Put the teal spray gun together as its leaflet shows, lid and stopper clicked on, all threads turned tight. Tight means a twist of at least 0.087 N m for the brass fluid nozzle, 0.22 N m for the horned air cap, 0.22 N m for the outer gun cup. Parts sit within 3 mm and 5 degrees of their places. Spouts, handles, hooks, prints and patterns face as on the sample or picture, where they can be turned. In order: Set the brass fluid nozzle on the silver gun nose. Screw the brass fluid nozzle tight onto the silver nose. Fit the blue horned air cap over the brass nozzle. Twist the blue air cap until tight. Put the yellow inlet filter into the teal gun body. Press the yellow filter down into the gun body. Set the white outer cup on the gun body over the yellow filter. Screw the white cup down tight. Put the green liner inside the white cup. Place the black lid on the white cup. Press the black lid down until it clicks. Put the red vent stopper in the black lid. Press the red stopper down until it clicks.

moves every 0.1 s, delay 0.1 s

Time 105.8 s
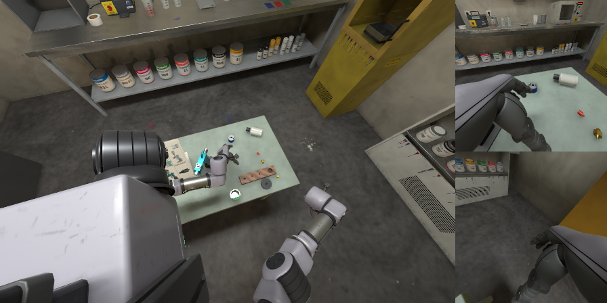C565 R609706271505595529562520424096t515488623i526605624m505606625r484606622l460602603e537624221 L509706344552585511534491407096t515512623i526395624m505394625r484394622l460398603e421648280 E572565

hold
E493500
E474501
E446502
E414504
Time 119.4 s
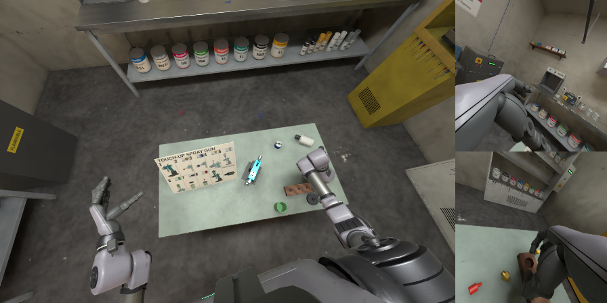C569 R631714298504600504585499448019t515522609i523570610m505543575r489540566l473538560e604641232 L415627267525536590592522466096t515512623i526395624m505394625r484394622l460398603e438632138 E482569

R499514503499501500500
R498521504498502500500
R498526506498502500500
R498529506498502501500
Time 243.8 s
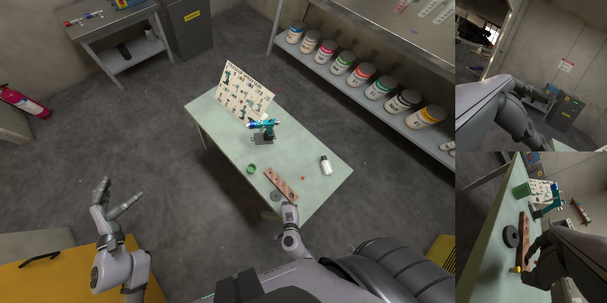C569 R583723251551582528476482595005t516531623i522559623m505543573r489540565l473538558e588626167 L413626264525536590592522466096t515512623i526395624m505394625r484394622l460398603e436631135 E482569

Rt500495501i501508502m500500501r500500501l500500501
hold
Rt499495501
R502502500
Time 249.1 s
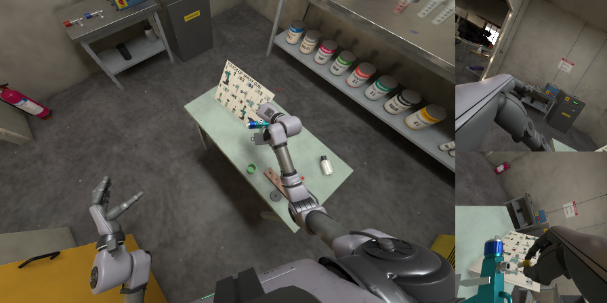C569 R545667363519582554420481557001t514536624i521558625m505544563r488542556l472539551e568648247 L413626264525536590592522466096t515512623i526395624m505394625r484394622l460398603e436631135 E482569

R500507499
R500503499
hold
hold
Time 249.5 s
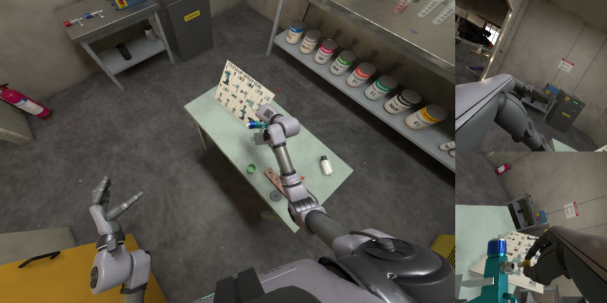C569 R545669363519582554420481557001t514536624i521558625m505544563r488542556l472539551e568648247 L413626264525536590592522466096t515512623i526395624m505394625r484394622l460398603e436631135 E482569

R501501500501500501500
R501503500502500503500
R502506499502500503500
R501508499501500503500
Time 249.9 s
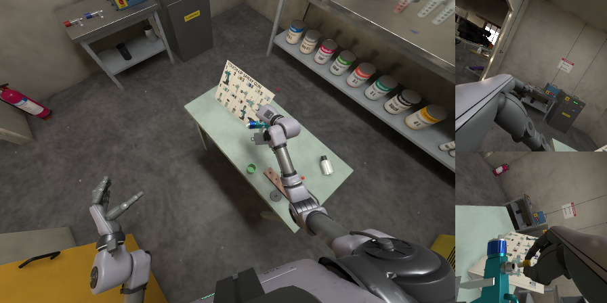C569 R545671363516581556421477556001t514536624i521558625m505544563r488542556l472539551e570648246 L413626264525536590592522466096t515512623i526395624m505394625r484394622l460398603e436631135 E482569

R500507500
R500505501
R500504500
R500505500
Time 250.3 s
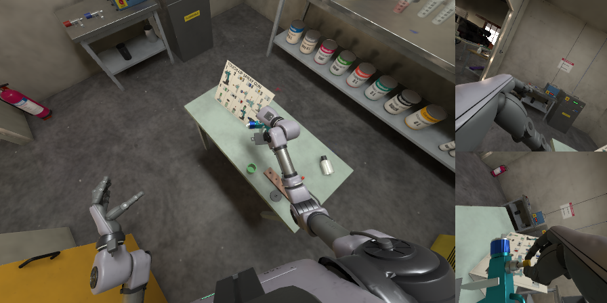C569 R545673363515581556421476556001t514536624i521558625m505544563r488542556l472539551e570649245 L413626264525536590592522466096t515512623i526395624m505394625r484394622l460398603e436631135 E482569

R500506500
R500506500
R500505499
R500504499
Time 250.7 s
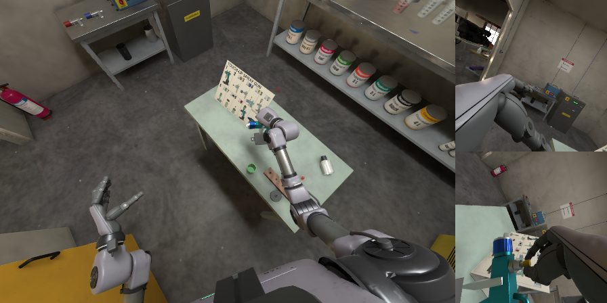C569 R545675363515581556421476556000t514536624i521559625m505544563r488542556l472539551e570649245 L413626264525536590592522466096t515512623i526395624m505394625r484394622l460398603e436631135 E482569

R500503500
hold
Rt504510497m500501499r500501500l500501500
hold
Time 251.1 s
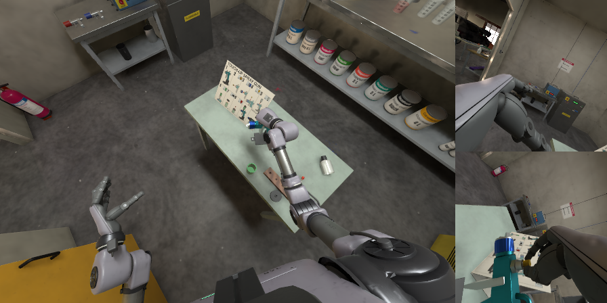C569 R545676363515581556421476556001t514536624i521559625m505545563r488542556l472540551e570649245 L413626264525536590592522466096t515512623i526395624m505394625r484394622l460398603e436631135 E482569

Rt503507498i499492497
Rt501503499i500497499m500499501
Rt499500500i500501500r500499500l500499500
Rt499500500
Rt500499500i500501500
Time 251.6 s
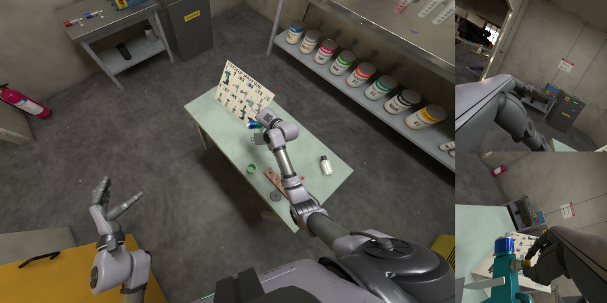C569 R545676363515581556421476556002t514535624i522560625m505544563r488542556l472540551e570649245 L413626264525536590592522466096t515512623i526395624m505394625r484394622l460398603e436631135 E482569

hold
R500499500t500497500i500503500
R500496499t500495500i500504500
R499491497500500501500i500503500m500500501r500500501l500500501
R499487497498501504500t501497500m500499505r500499505l500499504
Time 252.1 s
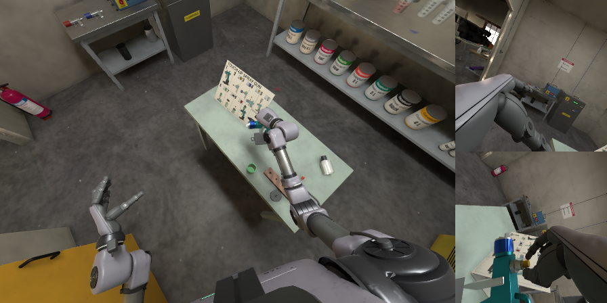C569 R545674363515581556421475556009t514530624i522564625m505544564r488542556l472539551e570649245 L413626264525536590592522466096t515512623i526395624m505394625r484394622l460398603e436631135 E482569

R501485498494503509500t501498500m500499507r500499505l500499505
R503486501489504516500i500501500m500499507r500499506l500499505
R504489504485506521500m500500505r500499505l500499505
R505490507483506523500m500501504r500499504
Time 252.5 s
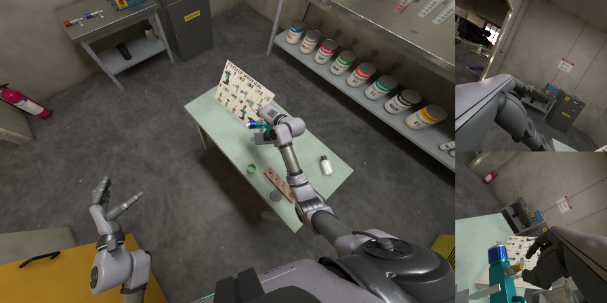C569 R545669362499590543431468566010t515528624i522565625m505543572r489540563l473538557e577646249 L413626264525536590592522466096t515512623i526395624m505394625r484394622l460398603e436631135 E482569

R505492507484506522500
R504494505488505517500r500500501
R502497502492503511500
R501498501496501506500
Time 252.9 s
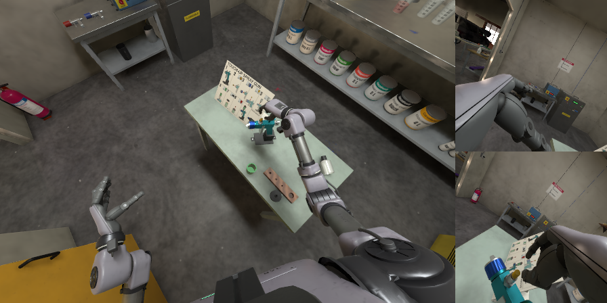C569 R546666364477594526445466576011t515528624i522565625m505544574r489540566l473537559e584642255 L413626264525536590592522466096t515512623i526395624m505394625r484394622l460398603e436631135 E482569

hold
hold
hold
Rt505501501i500505501m500500501
Rt528514497i502523501m500499515r500499507l500500502
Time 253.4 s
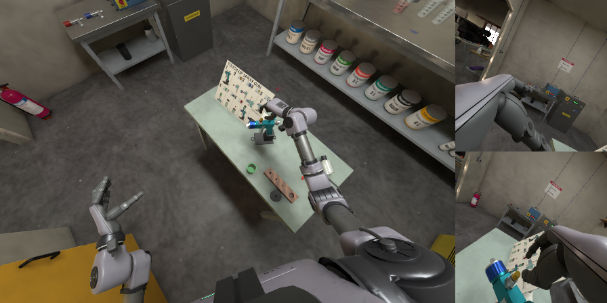C569 R546666364475594525446466577011t515528624i522565625m505544574r489540566l473538559e585642256 L413626264525536590592522466096t515512623i526395624m505394625r484394622l460398603e436631135 E482569

Rt546533485i505552492m500529546r500508533l500500515
Rt544550468i507563477m500582543r497549553l496525541
Rt519556458i505548475m500601512r492593531l486568535
Rt495544465i503524482m500574485r492590499l484578511
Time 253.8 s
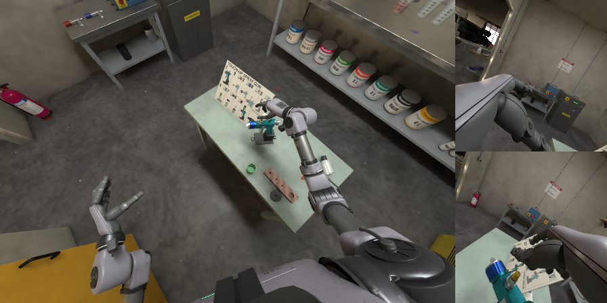C569 R546666364476594525446466577032t571578594i529632608m505618624r486588621l468563602e585642256 L413626264525536590592522466096t515512623i526395624m505394625r484394622l460398603e436631135 E482569

Ri501509492m500531482l488557485
Rt494506496i500500501m500507495r498515490
Rt497493506i497478518m500478513r501495504l499505495
Rt493479512i494445528m500430515r504457518l504482511
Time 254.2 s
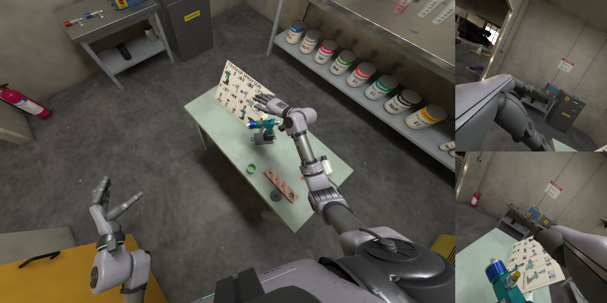C569 R546666364476594525446466577028t560600577i530639603m505647608r481639603l456619588e585642256 L413626264525536590592522466096t515512623i526395624m505394625r484394622l460398603e436631135 E482569

Rt482466511i492424521m500404481r508414498l513439511
Rt470457501i494436506m500426454r507415461l515425484
Rt472465495m500468456r503450451l511445461
Rl504478463
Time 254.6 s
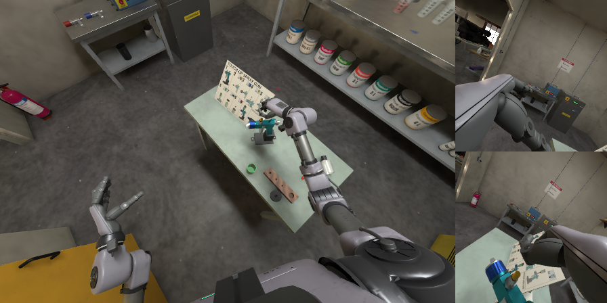C569 R546666364476594525446466577000t531554586i521555627m505544581r489541580l472542578e585642256 L413626264525536590592522466096t515512623i526395624m505394625r484394622l460398603e436631135 E482569

Rt492491497i500496499m500499493r500498490
Rt496496498i500496499r500499494l500499494
R500502500t497497498i500496499r500500495
R500507500i500496499
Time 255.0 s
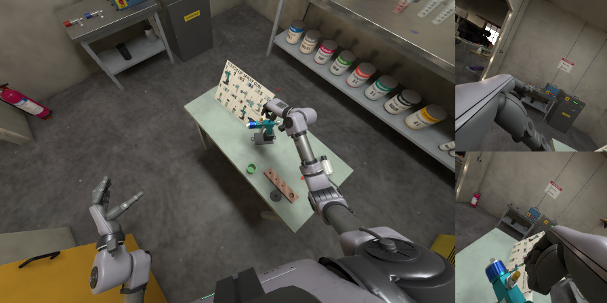C569 R546666364476594525446466577000t522545582i521550626m505544575r489539568l473537560e585642256 L413626264525536590592522466096t515512623i526395624m505394625r484394622l460398603e436631135 E482569

R500512500
R500515501499501500500
R500515500
R500511499
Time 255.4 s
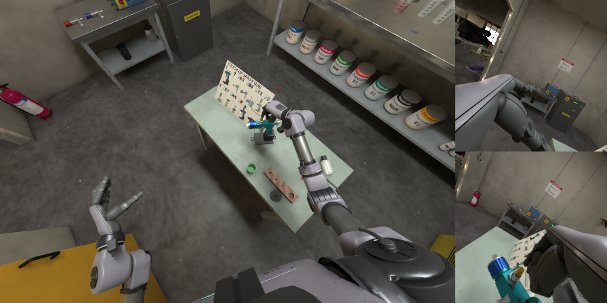C569 R546671364476594524447466578000t521544581i520547625m505544575r489540566l473538560e584642255 L413626264525536590592522466096t515512623i526395624m505394625r484394622l460398603e436631135 E482569

R501510498
R501509497
R502511495
R502515494
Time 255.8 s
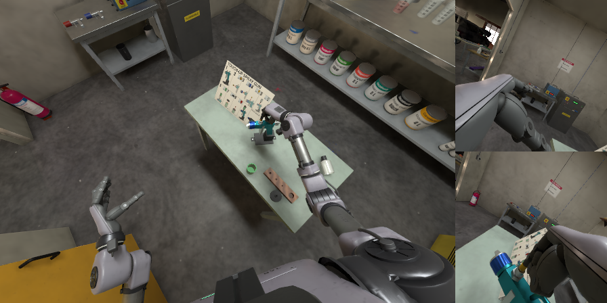C569 R546674364475594525447465577000t521544581i521549625m505544575r489540566l473538560e584643254 L413626265525536590592522466096t515512623i526395624m505394625r484394622l460398603e436631135 E482569

R502519493i500497499
R502522491
R502525490
R502527490i500495498
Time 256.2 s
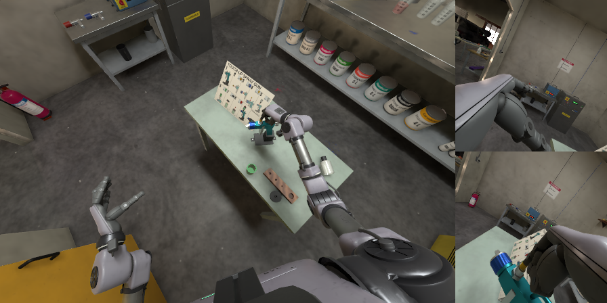C569 R546674363474593527447463576000t521544581i521551626m505544575r489540566l473538560e585643252 L413626265525535590592522466096t515512623i526395624m505394625r484394622l460398603e437632134 E482569

R502528491
R502528491i499492497
Ri499494498
Ri499492497
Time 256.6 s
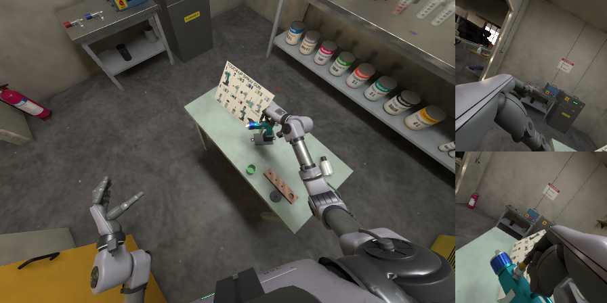C569 R547674363473592528447462576000t521544581i521552626m505544575r489540566l473538560e586643251 L413627265525535590592522466096t515512623i526395624m505394625r484394622l460398603e437632134 E482569

hold
R501526492i499491497
R500522494
R499516496i499490497
R499509499i499487495
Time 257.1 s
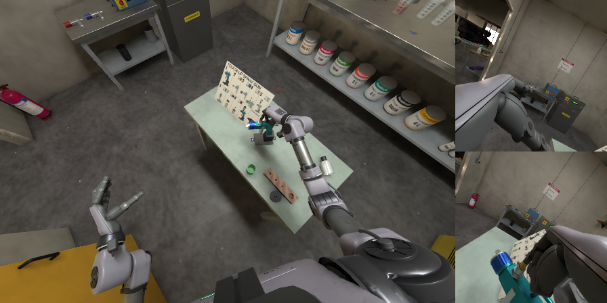C569 R546674363474593527447463576000t521544581i521551626m505544575r489540566l473538560e585643252 L413626265525535590592522466096t515512623i526395624m505394625r484394622l460398603e436632134 E482569

R499501500i499487495
R499492501i499488495
R499484502
R499478503i500499500
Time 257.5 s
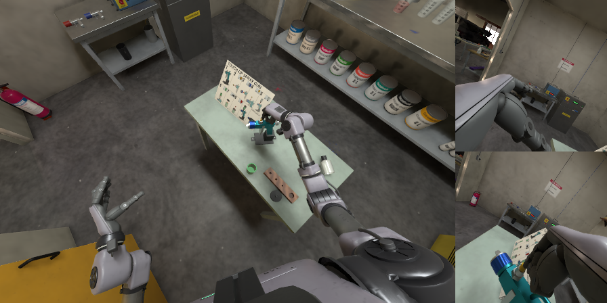C569 R546671364475594524447466578000t521544580i520541622m505544575r489540566l473538560e584642255 L413626264525536590592522466096t515512623i526395624m505394625r484394622l460398603e436631135 E482569

R500484501i500504502
R500493500i500504502
hold
Ri500503501
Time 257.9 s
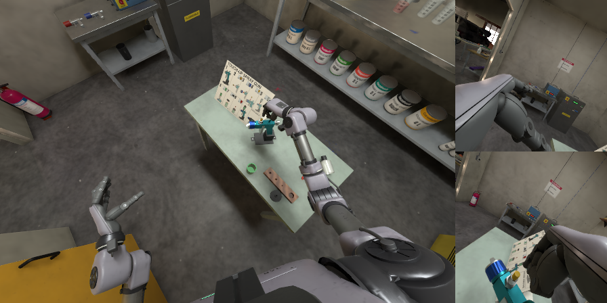C569 R546666364476594524447466578000t521544580i520545624m505544575r489540566l473538560e585642256 L413626264525536590592522466096t515512623i526395624m505394625r484394622l460398603e436631135 E482569

hold
Rt500500502i500505502
Rt499498517i501518504
Rt497481538i504537504
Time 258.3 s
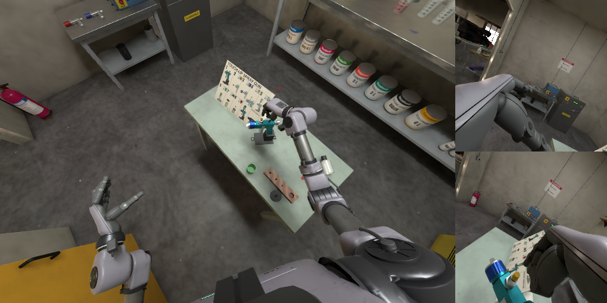C569 R546666364476594524447466578000t521544585i521553626m505544575r489540566l473538560e585642256 L413626264525536590592522466096t515512623i526395624m505394625r484394622l460398603e436631135 E482569

Rt495458540i504548500
Rt496449524i504540496
hold
Rt499483498
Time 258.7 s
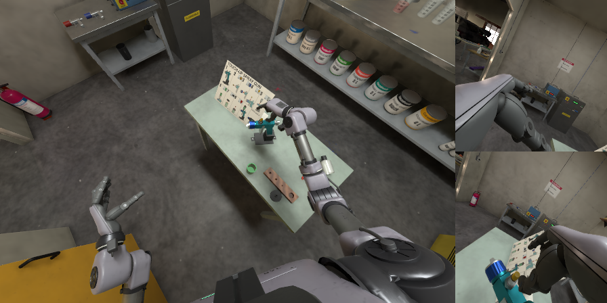C569 R546666364476594524447466578064t516494625i526603625m505544575r489540566l473538560e585642256 L413626264525536590592522466096t515512623i526395624m505394625r484394622l460398603e436631135 E482569

Rt499493498
hold
R504502497502499497500t500506501i500497501
R512506491505497491500t500511501i499493501
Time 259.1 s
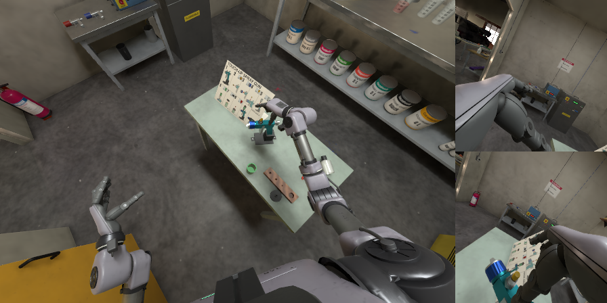C569 R546666364476594524446466577071t515488623i526605625m505544575r489540566l473538560e585642255 L413626264525536590592522466096t515512623i526395624m505394625r484394622l460398603e436631135 E482569

R521510484509495483500t500512501i499490501
R528512478512492476500t500505500i499490500
R532513475513490472500t500504500i500496500
R534513474513490470500i500496500
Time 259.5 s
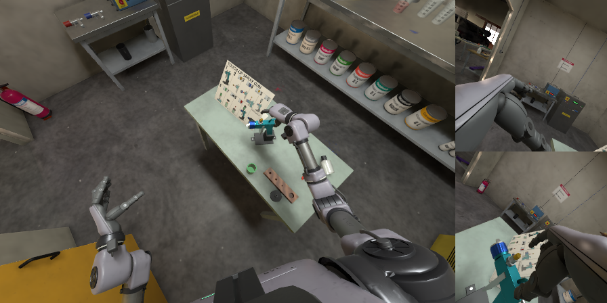C569 R559671356505592540428476565052t515501624i525592626m505544575r489540566l473538560e592643244 L413626264525536590592522466096t515512623i526395624m505394625r484394622l460398603e436631135 E482569

R534514473512489469500t500505500m500500499r500500499l500500499
R534515473510488469500t500501500i500500499m500500499r500501500
R535515474508488468500t500501500i500501500m500499500
R535515475506488468500t500499500i500499500m500500501
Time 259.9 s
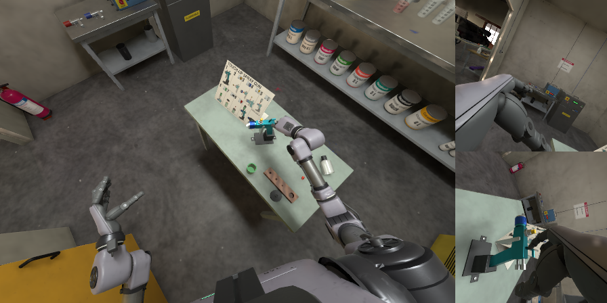C569 R576676345536574557413505548048t515504624i525592625m505543574r489540566l473538559e600643230 L413626264525536590592522466096t515512623i526395624m505394625r484394622l460398603e436631135 E482569

R534516474504488468500
R533516476503488469500r500499500
R534517476501486468500
R534517476500486468500
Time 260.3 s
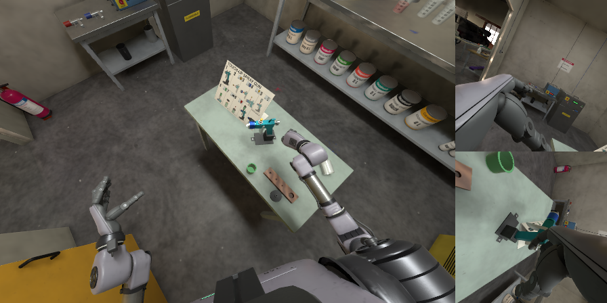C569 R589682336552551568415540534048t515503624i524590626m505543575r489540566l473538559e606639218 L413626264525536590592522466096t515512623i526395624m505394625r484394622l460398603e436631135 E482569

R533516477499486469500
R532517477497486469500
R533517478496486468500
R532516479495485469500
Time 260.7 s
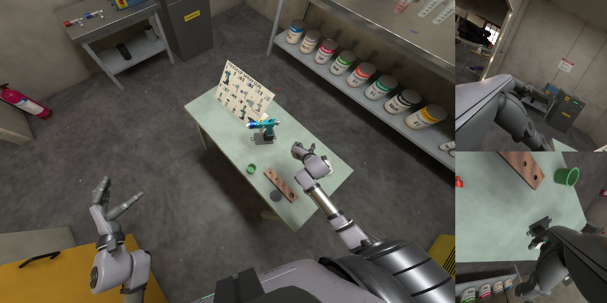C569 R606689325554525581443581513048t515503624i524590626m505543575r489540566l473538559e610636209 L413626264525536590592522466096t515512623i526395624m505394625r484394622l460398603e436631135 E482569

R531516480493485470500
R530516481492485471500
R530516481492484471500
R529516481491484472500
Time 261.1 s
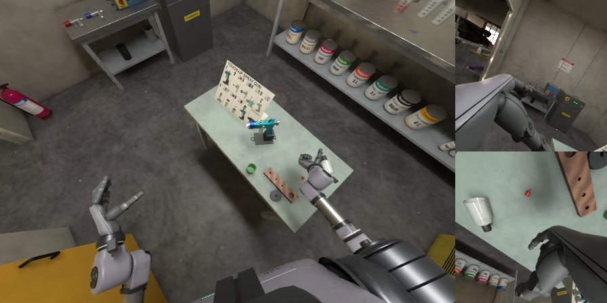C569 R617694318543513589478597496048t515503624i524590626m505543575r489540566l473538559e613632205 L413626264525536590592522466096t515512623i526395624m505394625r484394622l460398603e436631135 E482569

R529516482489483471500
R529515483489483472500
R528515484488483473500
R527515484487483473500
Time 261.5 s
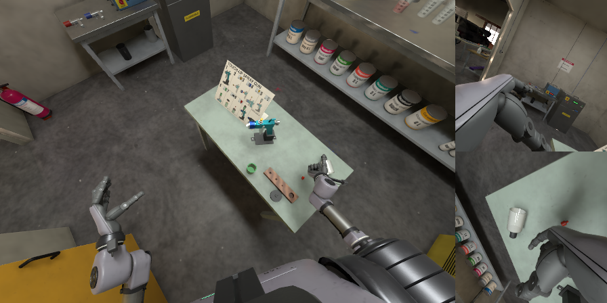C569 R631702309521515597530593479048t515503624i524590626m505543575r489540566l473538559e616629203 L413626264525536590592522466096t515512623i526395624m505394625r484394622l460398603e436631135 E482569

R527515485487483474500
R527515486486483475500
R527516487485482474500
R525516487485482474500
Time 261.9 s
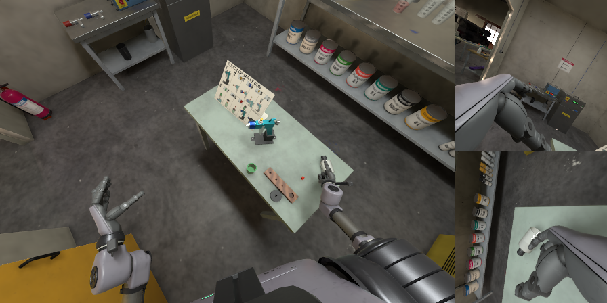C569 R642709303504530595569568476048t515503624i524590626m505543575r489540566l473538559e618628204 L413626264525536590592522466096t515512623i526395624m505394625r484394622l460398603e436631135 E482569

R524516488484483476500
R523517490483483476500
R521517494483482477500
R519518496482483477500
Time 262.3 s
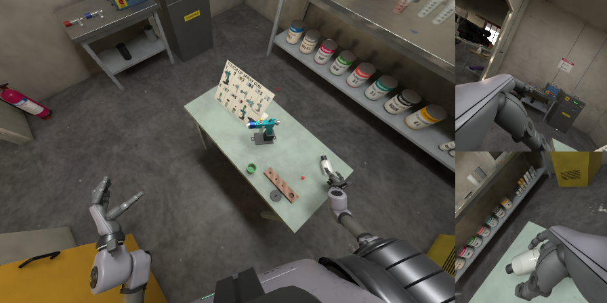C569 R651717299495551586592536484048t515503624i524590626m505543575r489540566l473538559e618629208 L413626264525536590592522466096t515512623i526395624m505394625r484394622l460398603e436631135 E482569

R515516499484485480500
R508513502488488486500
R504507503492492491500
R502503501
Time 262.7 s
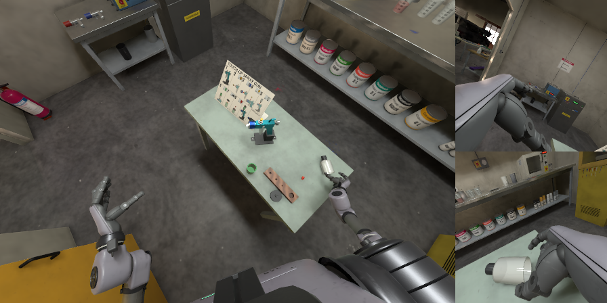C569 R656724298494569572600509500048t515503624i524590626m505543575r489540566l473538559e616631213 L413626264525536590592522466096t515512623i526395624m505394625r484394622l460398603e436631135 E482569

hold
R500500500
hold
hold
R499503505
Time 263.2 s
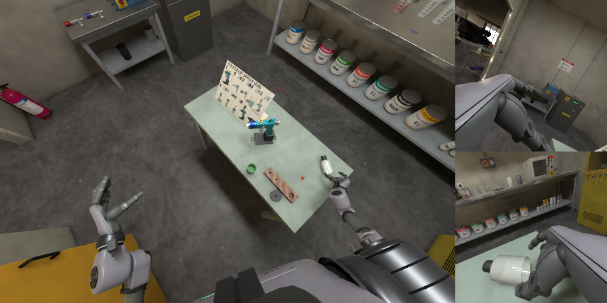C569 R656724298495570571600507501048t515503624i524590626m505543575r489540566l473538559e616632213 L413626264525536590592522466096t515512623i526395624m505394625r484394622l460398603e436631135 E482569

R499507509500501500500
R499510512
R499512512
R499512512
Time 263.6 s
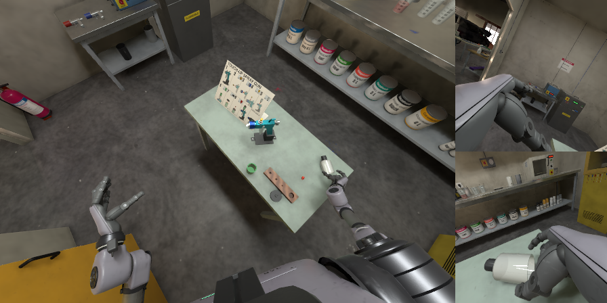C569 R656728303495570571600507500048t515503624i524590626m505543575r489540566l473538559e612635220 L413626264525536590592522466096t515512623i526395624m505394625r484394622l460398603e436631135 E482569

R499510510
R500508507
R500505503
hold
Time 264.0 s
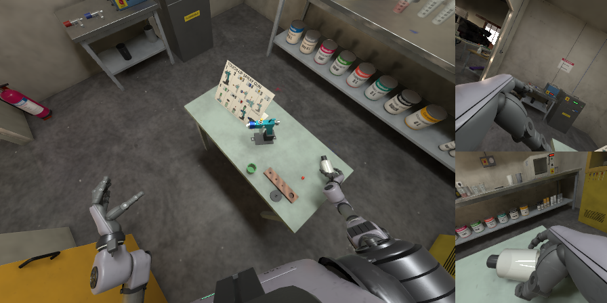C569 R656731306495570571600507500048t515503624i524590626m505543575r489540566l473538559e610637227 L413626264525536590592522466096t515512623i526395624m505394625r484394622l460398603e436631135 E482569

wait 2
Rt500501500i500498500
Rt500504500i500495500
hold
Rt500504500i500495500
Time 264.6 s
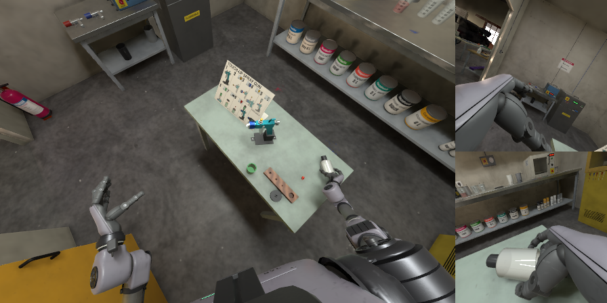C569 R656732306495570571600507500043t515506624i524585626m505543575r489540566l473538559e610637227 L413626264525536590592522466096t515512623i526395624m505394625r484394622l460398603e436631135 E482569

Rt500504500i500495500
Ri500495500
Rt500503500i500495500
R500500501t500499500i500499500
Rt500507500i499492499m500500498r500501499
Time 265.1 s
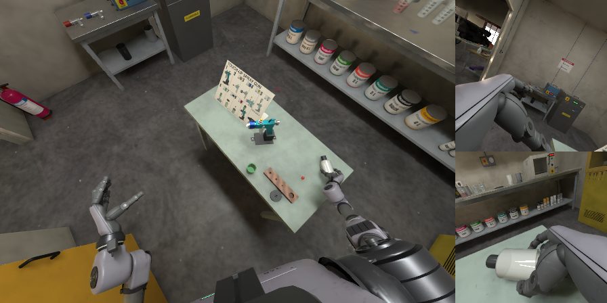C569 R656732306495570571600507500038t515508624i524581626m505543575r489540566l473538559e610637227 L413626264525536590592522466096t515512623i526395624m505394625r484394622l460398603e436631135 E482569

Rt501516499i499485498m500500497r500500497l500500498
R501499500t501522497i498480496m500500497
R501494500m500500497r500500497l500500497
R500489500t503523497i498478496m500500497r500500497
